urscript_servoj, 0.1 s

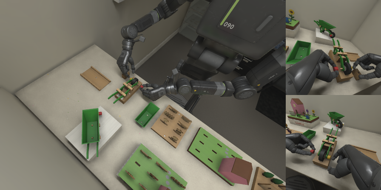R joints -42 22 31 116 72 -52 -10, 225 -357 837, 8 49 -87, 99 -16 0, 14, tips 15 26 124, 15 68 126, 7 43 74, -10 40 66, -21 39 59. L joints 7 1 -64 84 -11 -20 89, 268 -252 831, -12 -86 -49, -99 15 -2, 5, tips 16 -30 124, 16 -57 126, 6 -44 67, -10 -41 60, -21 -41 54. Torso joints 395. Base. Camera 649 -136 1457, -47 -13 -87, -48 87 13
servoj([-0.7410, 0.3832, 0.5435, 2.0228, 1.2518, -0.9087, -0.1768]) # right
rq_move(217) # right
set_thumb([0.015, 0.026, 0.124]) # right
set_index([0.015, 0.068, 0.126]) # right
set_middle([0.007, 0.043, 0.074]) # right
set_ring([-0.010, 0.040, 0.066]) # right
set_little([-0.021, 0.039, 0.059]) # right
servoj([0.1159, 0.0119, -1.1241, 1.4670, -0.1987, -0.3439, 1.5575]) # left
rq_move(242) # left
set_thumb([0.016, -0.030, 0.124]) # left
set_index([0.016, -0.057, 0.126]) # left
set_middle([0.006, -0.044, 0.067]) # left
set_ring([-0.010, -0.041, 0.060]) # left
set_little([-0.021, -0.041, 0.054]) # left
set_torso([0.395])
set_base([0.000, 0.000, 0.0000])

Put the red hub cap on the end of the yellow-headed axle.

rq_move(216) # right
set_ring([-0.010, 0.041, 0.065]) # right
set_little([-0.022, 0.039, 0.058]) # right
servoj([0.1188, 0.0066, -1.1243, 1.4603, -0.1824, -0.3510, 1.5644]) # left
rq_move(255) # left
set_thumb([0.017, -0.036, 0.123]) # left
set_index([0.017, -0.051, 0.124]) # left
set_ring([-0.010, -0.042, 0.059]) # left
set_little([-0.021, -0.040, 0.055]) # left
set_base([0.000, 0.000, -0.0001])
